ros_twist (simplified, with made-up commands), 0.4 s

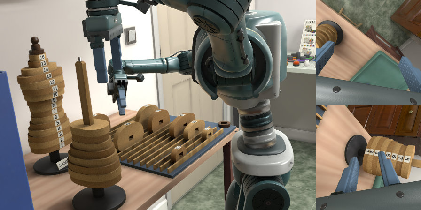R 431 -138 223, -27 80 -54, -30 46 84, 33. L 316 327 468, 0 0 -100, 0 100 0, 110. Base. Camera 64 1143 654, 18 -94 -31, -98 -16 -8

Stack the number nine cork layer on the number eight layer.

right_twist: {linear: {x: -0.019, y: -0.148, z: -0.023}, angular: {x: -0.55, y: -0.26, z: 0.39}}
right_gripper: {position: 0.033}
left_twist: {linear: {x: 0.000, y: 0.000, z: 0.000}, angular: {x: 0.00, y: 0.00, z: 0.00}}
left_gripper: {position: 0.110}
cmd_vel: {linear: {x: 0.000, y: 0.000}, angular: {z: 0.000}}
